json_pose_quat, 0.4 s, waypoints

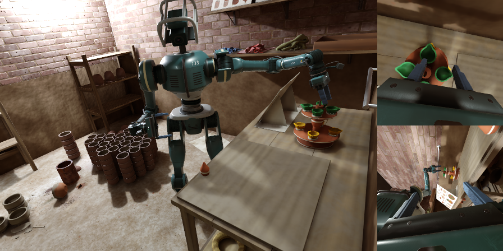R 234 -128 184, 19 98 11, 35 4 -93, 110. L 315 662 258, 27 26 -93, 74 -67 3, 63. Base. Camera 1267 54 655, -90 -6 -43, 0 99 -13
{"right": {"position": [0.234, -0.128, 0.184], "rotation": [0.718, -0.665, -0.051, -0.199], "gripper": 0.110}, "left": {"position": [0.315, 0.662, 0.258], "rotation": [0.065, -0.895, -0.402, -0.181], "gripper": 0.063}, "base": [0.000, 0.000, 0.000]}

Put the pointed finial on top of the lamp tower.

{"left": {"position": [0.353, 0.512, 0.241], "rotation": [0.049, -0.935, -0.295, -0.189]}}
